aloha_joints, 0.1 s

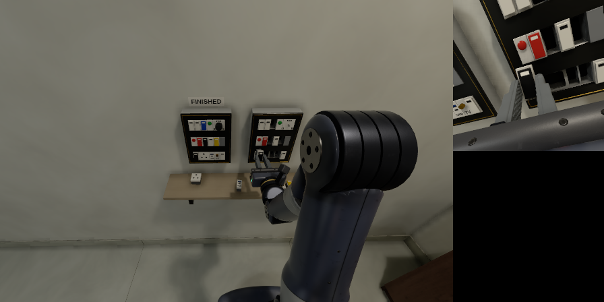R joints 1 26 129 -6 -66 5, 529 12 1001, 100 8 0, 8 -100 -5, 21. Torso joints 423. Base. Camera 26 152 1459, 77 -1 -64, -2 -100 0
[0.023, 0.456, 2.254, -0.107, -1.147, 0.096, 0.19, 0.423, 0.000, 0.000, 0.000]

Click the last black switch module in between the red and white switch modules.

[0.034, 0.555, 2.242, -0.051, -1.396, 0.031, 0.11, 0.423, 0.000, 0.000, 0.000]
